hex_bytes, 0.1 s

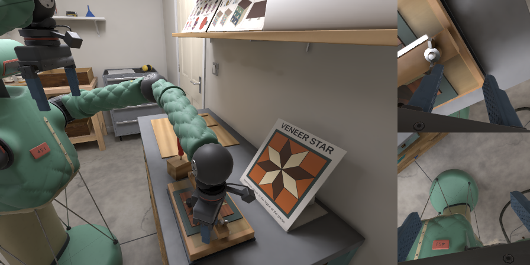R -345 143 470, 0 100 0, -2 0 -100, 110. L 31 453 334, 1 100 0, -39 0 -92, 50. Camera 553, 0 45 89, 100 0 0

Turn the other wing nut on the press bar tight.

8017FE8008008007FF0008087A180E8008007FF8C2
